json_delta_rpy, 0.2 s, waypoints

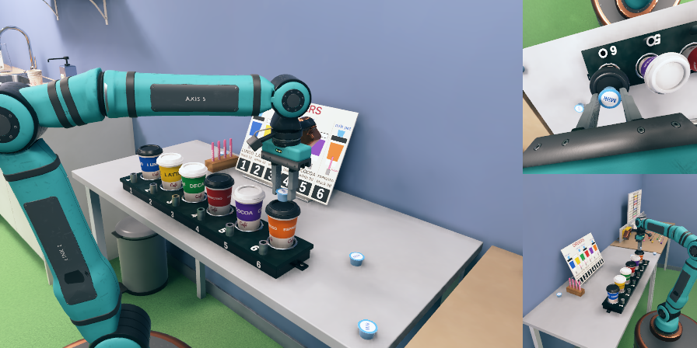R 455 -89 175, 0 0 -100, -39 92 0, 36. Base. Camera 60 -871 572, 37 85 -37, 92 -39 2

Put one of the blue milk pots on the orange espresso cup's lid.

{"arm": {"position": {"x": 0.4, "y": -0.9, "z": -10.8}, "grip": 0.29}, "base": {"forward": -0.1, "left": 0.1, "turn_left": 0.0}}
